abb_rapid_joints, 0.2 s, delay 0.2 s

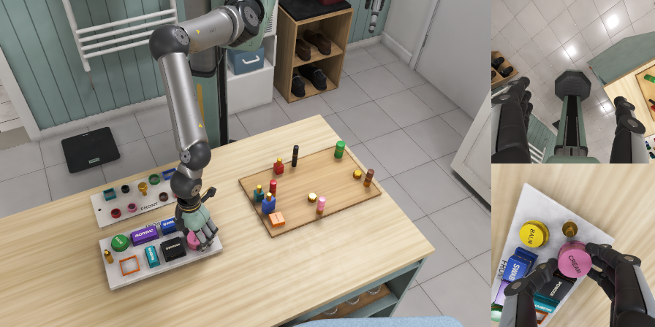R joints 39 120 -89 79 -46 31 81, 88 -802 48, 2 -1 -100, 94 -33 2, 52, tips 0 -33 145, 23 27 146, 0 37 147, -23 28 146. L joints 143 10 -118 97 -67 49 -96, 484 29 315, 0 0 -100, 0 -100 0, 126, tips 0 76 145, 23 -74 147, 0 -74 147, -23 -74 147. Torso joints 725. Base. Camera 378 -1433 1122, -15 65 -75, 97 23 0
T_ROB_R: MoveAbsJ [38.8,120.3,-89.3,78.8,-45.9,31.0,81.0], vmax, fine, tool0;
T_ROB_R: g_MoveTo 51.6;
T_ROB_R: Set_thumb [0.0,-32.7,144.8];
T_ROB_R: Set_index [23.0,27.4,146.1];
T_ROB_R: Set_middle [0.0,36.6,147.2];
T_ROB_R: Set_ring [-23.0,28.2,146.1];
T_ROB_L: MoveAbsJ [142.9,10.2,-118.4,96.9,-66.7,49.4,-96.3], vmax, fine, tool0;
T_ROB_L: g_MoveTo 126.1;
T_ROB_L: Set_thumb [0.0,75.8,144.9];
T_ROB_L: Set_index [23.0,-74.1,146.5];
T_ROB_L: Set_middle [0.0,-74.1,146.5];
T_ROB_L: Set_ring [-23.0,-74.1,146.5];
Set_torso [725.3];
Set_base [0.0,0.0,0.0];

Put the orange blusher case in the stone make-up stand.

T_ROB_R: g_MoveTo 62.8;
T_ROB_R: Set_thumb [0.0,-40.7,144.8];
T_ROB_R: Set_index [23.0,37.6,146.0];
T_ROB_R: Set_middle [0.0,40.0,146.6];
T_ROB_R: Set_ring [-23.0,37.2,146.1];
